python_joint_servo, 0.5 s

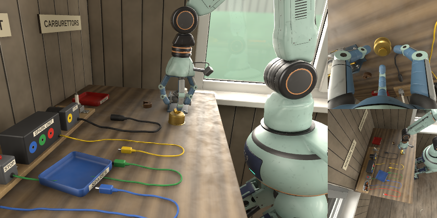R joints 0 -5 128 0 46 -31, 312 0 70, 0 0 -100, 86 51 0, 60, tips 0 -38 146, 33 19 146, -33 19 146. Torso joints 179. Base. Camera 403 728 325, -6 -93 -36, -100 5 4
arm.servo_j([0.003, -0.093, 2.241, 0.003, 0.800, -0.544])
arm.gripper.move(0.060)
arm.move_thumb(0.000, -0.038, 0.146)
arm.move_index(0.033, 0.019, 0.146)
arm.move_middle(-0.033, 0.019, 0.146)
torso.move(0.179)
base.move(0.000, 0.000, 0.000)

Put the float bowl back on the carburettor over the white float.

arm.servo_j([0.000, -0.048, 2.264, 0.003, 0.732, -0.537])
